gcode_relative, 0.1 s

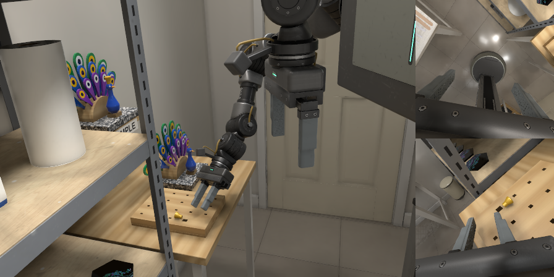R 480 -295 77, 60 54 -59, 55 -81 -19, 37. L 361 138 440, 0 0 -100, 0 -100 0, 110. Base. Camera 540 623 663, -10 -92 -38, -99 14 -8

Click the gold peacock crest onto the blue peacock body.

T1 G91 G1 X7.3 Y-1.7 Z4.2 A-0.7 B7.9 C-4.8 S33.6
